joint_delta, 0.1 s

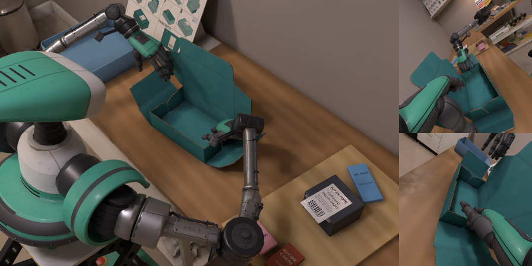R joints 71 59 -58 105 94 -68 -35, 507 -166 53, -1 -4 -100, 28 96 -4, 0, tips 65 96 80, 22 73 102, 5 76 107, -13 71 102, -31 63 88. L joints 73 54 -42 99 110 -81 -44, 509 158 176, 1 -17 -98, -10 98 -17, 96, tips 15 12 123, 21 -106 124, 4 -106 126, -12 -107 122, -28 -102 103. Torso joints 166. Base. Camera -132 -768 1157, 43 49 -76, 70 -72 -6

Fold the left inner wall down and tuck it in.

R500496492496489493503500t500500500i500499502m500500501r500500499l500500499 L502498499497499499500500t501500500i500500500m500500500r500500500l500498499 B500500500
